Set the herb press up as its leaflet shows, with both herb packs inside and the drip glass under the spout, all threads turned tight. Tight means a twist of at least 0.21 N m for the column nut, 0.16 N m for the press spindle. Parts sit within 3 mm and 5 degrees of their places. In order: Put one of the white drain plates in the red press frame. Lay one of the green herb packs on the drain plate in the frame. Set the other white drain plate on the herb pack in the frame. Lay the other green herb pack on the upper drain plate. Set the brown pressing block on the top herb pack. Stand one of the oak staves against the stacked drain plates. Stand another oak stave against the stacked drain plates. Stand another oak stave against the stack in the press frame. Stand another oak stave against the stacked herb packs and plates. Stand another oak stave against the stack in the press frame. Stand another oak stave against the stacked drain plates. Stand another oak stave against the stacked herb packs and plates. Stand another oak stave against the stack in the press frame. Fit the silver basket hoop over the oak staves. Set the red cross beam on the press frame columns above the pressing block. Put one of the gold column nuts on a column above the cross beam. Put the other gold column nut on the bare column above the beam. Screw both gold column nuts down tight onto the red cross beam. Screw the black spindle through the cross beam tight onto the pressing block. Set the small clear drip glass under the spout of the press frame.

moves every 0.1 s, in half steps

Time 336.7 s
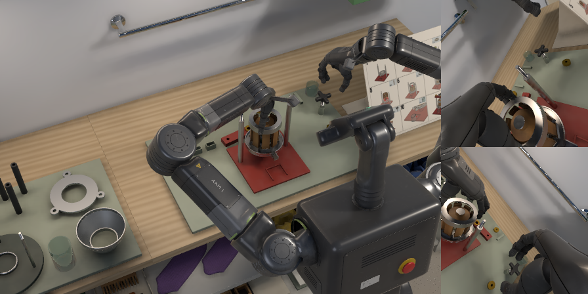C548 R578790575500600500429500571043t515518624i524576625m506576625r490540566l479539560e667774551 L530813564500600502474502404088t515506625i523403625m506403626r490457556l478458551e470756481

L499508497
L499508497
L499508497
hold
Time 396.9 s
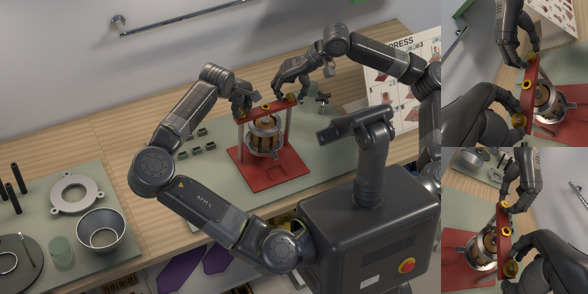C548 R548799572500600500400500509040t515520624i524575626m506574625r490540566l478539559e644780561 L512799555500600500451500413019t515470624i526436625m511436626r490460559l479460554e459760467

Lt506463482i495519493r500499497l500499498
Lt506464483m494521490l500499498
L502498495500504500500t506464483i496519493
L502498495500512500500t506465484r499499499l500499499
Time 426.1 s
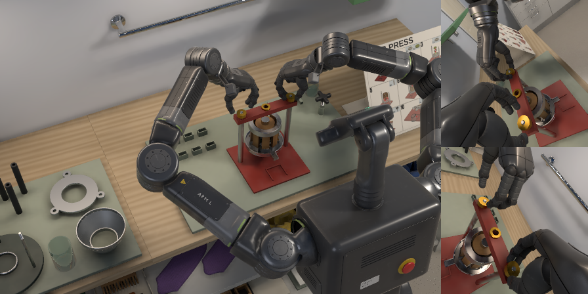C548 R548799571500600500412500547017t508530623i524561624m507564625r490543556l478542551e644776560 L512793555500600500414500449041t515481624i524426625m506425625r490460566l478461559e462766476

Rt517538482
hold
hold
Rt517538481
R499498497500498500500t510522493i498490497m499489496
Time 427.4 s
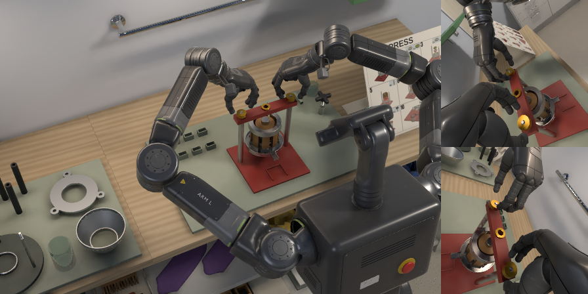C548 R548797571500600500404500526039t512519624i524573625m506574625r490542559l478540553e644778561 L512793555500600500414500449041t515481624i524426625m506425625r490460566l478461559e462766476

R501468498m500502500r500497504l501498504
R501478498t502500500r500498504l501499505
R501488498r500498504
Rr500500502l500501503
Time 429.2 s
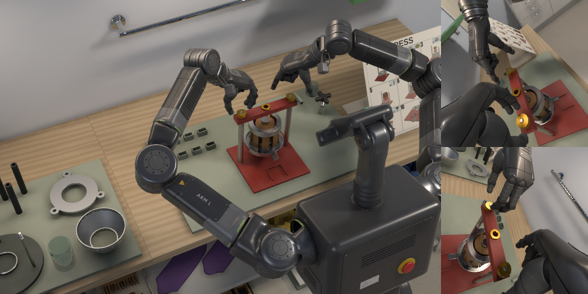C548 R549795573500600500405500532065t515491624i516598626m506543575r490540566l479539559e643776560 L510793553500600500416500446041t515481624i524426625m506425625r490460566l478461559e461766475

R543540546500550500500t500514501i500487500e543510493 L446480449500462500500
R548544553502562501500i499488500e542502490 L431476434500448500500
R547544552502570501500i499488500 L425474428500440500500
R544542549500570500500t500503498i500488500 L429474430500438500500
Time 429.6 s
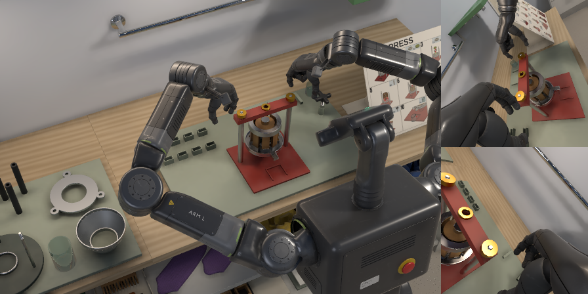C548 R558803583500600500426500568044t515504625i515582625m506543575r490540566l479539559e651777559 L497788541500600500439500421041t515481624i524426625m506425625r490460566l478461559e454765458

R542542548500572500500t500508499i500495500 L430478433500436500500e480494403
R542540548501572498500t500511500i500495500 L430478433500436500500
R543540546501572498500t500511500 L428480432500440500500
R543540546501570498500t500508500i501488499m500500499r500501499 L431484434500446500500
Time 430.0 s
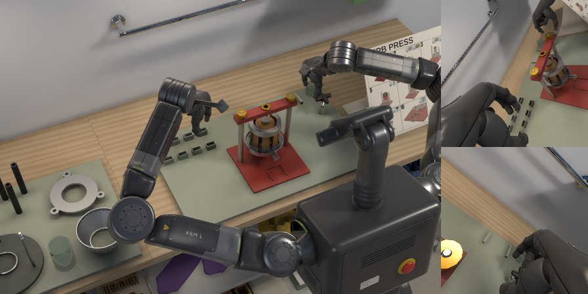C548 R566812592500600500466500594029t515516624i515576625m506543574r490540566l479539559e652779559 L483785528501600501477501403041t515481624i524426625m506425625r490460566l478461559e450765439

R543542546502570501500t500499500i500499500r500501500 L446494449499462502500
R544544549502572501500t500501500e480506506 L468504468497480501500
R547548552500572500500t500501500m500500501r500500501 L489508486497492501500
R549552555501570498500
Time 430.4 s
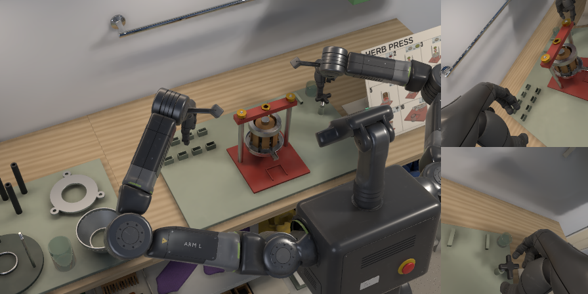C548 R574819601500600500508500600027t515517624i515575625m506543574r490541566l479539559e649781560 L477785523500600500490500400041t515481624i524426625m506425625r490460566l478461559e449768431

R541550545501554498500
R530542531501536498500
R516526514500518500500
R507510503
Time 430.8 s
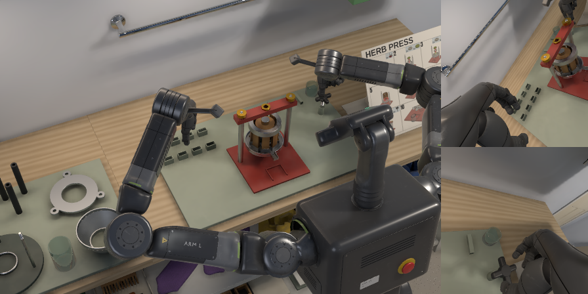C548 R580828608500600500535500594026t515518624i515575625m506543575r490540566l479539559e647785561 L477786523500600500491500400041t515481624i524426625m506425625r490460566l478461559e449768431

hold
hold
hold
R502514501502498501500t500505500i500495500
R504530502
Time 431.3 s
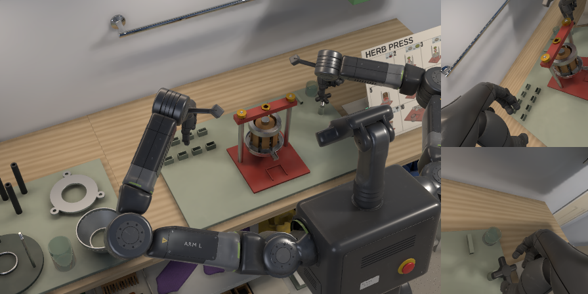C548 R580829608500600500535500594025t515519624i515575626m506543575r490540566l479539559e647785561 L477786523500600500490500400041t515481624i524426625m506425625r490460566l478461559e449768431

R504534500t500505500i500494500
R503524499499498502500t500504500i500494500
R501514498t500504500i500494500
Rt500504500i500494500
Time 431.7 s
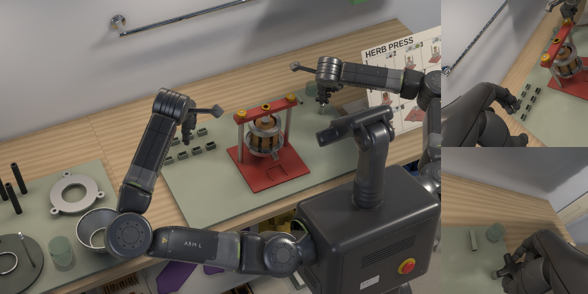C548 R580835608500600500534500594015t515525624i515567626m506543575r490540566l479539559e648788561 L477786523500600500490500400041t515481624i524426625m506425625r490460566l478461559e449768431

Rt499504500i500494500
Rt499504500i500494500
Rt499502500
Rt501505499i501494498m500500499r500500499
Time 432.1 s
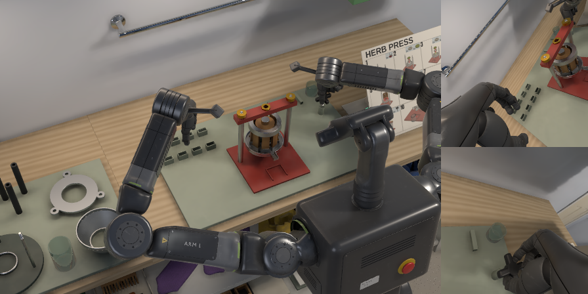C548 R580835608500600500534500594011t515527625i515563626m506543575r490540566l479539559e648788561 L477786523500600500490500400041t515481624i524426625m506425625r490460566l478461559e449768431

Rt502511497i502489496m500500497r500500497l500501498
Rt502516496i502486495l501500497
Rm500500497r500500497l501501497
Rt501516496i502486496m500500497r500500497l501501498
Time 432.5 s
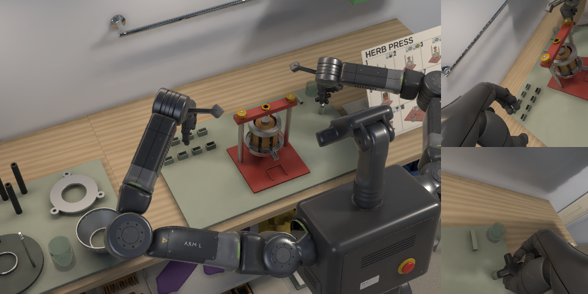C548 R580835608500600500534500594009t515528625i515561625m506543572r490540563l479539557e648788561 L477786523500600500490500400041t515481624i524426625m506425625r490460566l478461559e449768431

Rm500500497r500500497l500500498
Ri502486495m500500497r500500497l500500498
hold
Rm500500497r500501497l500501498
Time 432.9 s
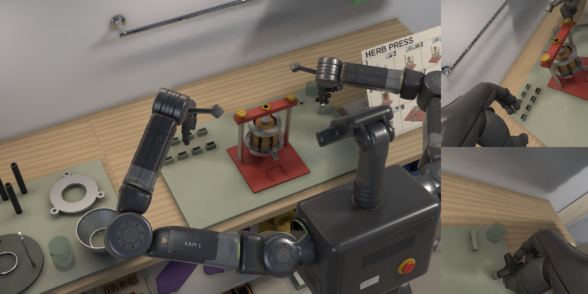C548 R580835608500600500534500594008t515529625i515561625m506544568r490540560l479540554e648788561 L477786523500600500490500400041t515481624i524426625m506425625r490460566l478461559e449768431

hold
Rm500500497r500501498l500501498
R503494499
R503488499m500500497r499501498l500501498
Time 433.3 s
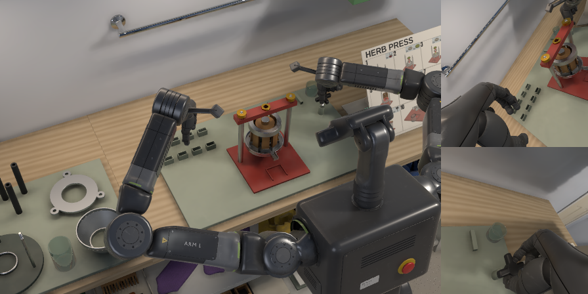C548 R580835608500600500534500594008t515529625i515561625m506544565r490541558l479541552e648788561 L477786523500600500490500400041t515481624i524426625m506425625r490460566l478461559e449768431

R503476499
R501466498e498480499
R499444497m500501499r500501500e496470498
R497420497501498498500e492462499
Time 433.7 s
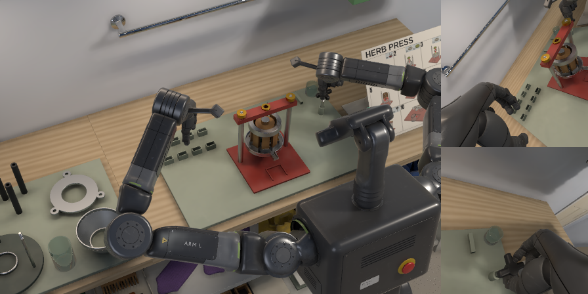C548 R580829608500600500534500594009t515529625i515561625m506544563r490542556l478542551e648785561 L477786523500600500490500400041t515481624i524426625m506425625r490460566l478461559e449768431

R487396490500496500500e483456499
R470382480500492500500e470444497
R447382467500490500500
R426394455500488500500
